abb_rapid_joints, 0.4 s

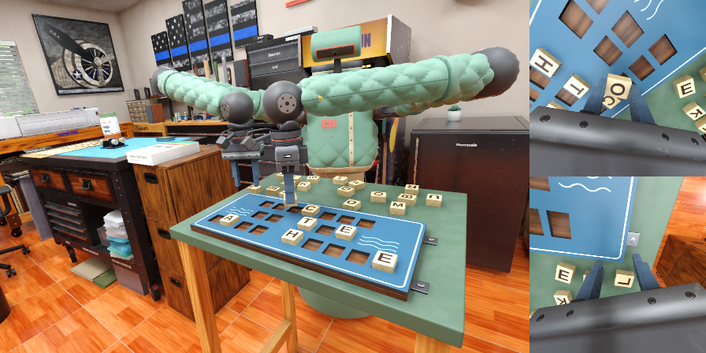R joints 124 53 -124 116 -75 76 57, 692 -280 54, 0 1 -100, -4 -100 -1, 46. L joints 100 12 -96 83 100 -88 -11, 812 -139 63, 0 0 -100, -99 -16 0, 35. Torso joints 507. Base. Camera 1390 -45 297, -92 -24 -30, -22 97 -10
T_ROB_R: MoveAbsJ [124.1,53.2,-124.0,116.0,-75.0,76.2,57.4], vmax, fine, tool0;
T_ROB_R: g_MoveTo 46.0;
T_ROB_L: MoveAbsJ [100.4,12.3,-95.6,83.2,100.1,-87.5,-10.7], vmax, fine, tool0;
T_ROB_L: g_MoveTo 35.0;
Set_torso [507.5];
Set_base [0.0,0.0,0.0];

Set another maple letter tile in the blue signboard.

T_ROB_R: MoveAbsJ [125.4,56.3,-124.5,123.0,-76.6,76.3,83.1], vmax, fine, tool0;
T_ROB_L: MoveAbsJ [98.8,8.0,-94.6,75.8,98.9,-88.4,-43.3], vmax, fine, tool0;
T_ROB_L: g_MoveTo 24.0;
